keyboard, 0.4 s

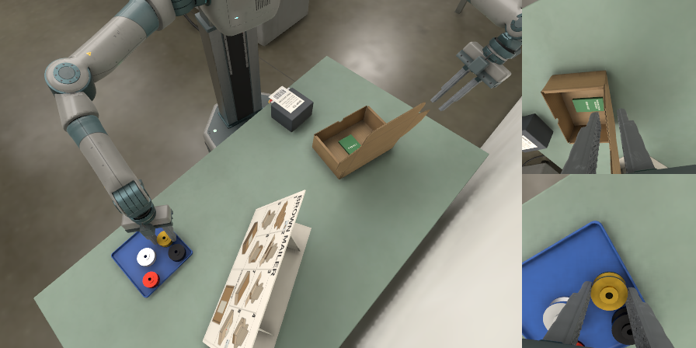R -353 972 293, 2 99 -10, 99 0 15, 48. L 503 765 636, -45 88 -16, 52 12 -85, 24. Base. Camera 1000, -4 88 47, 100 5 0

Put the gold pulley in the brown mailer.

R> d3 r27 q1 x9
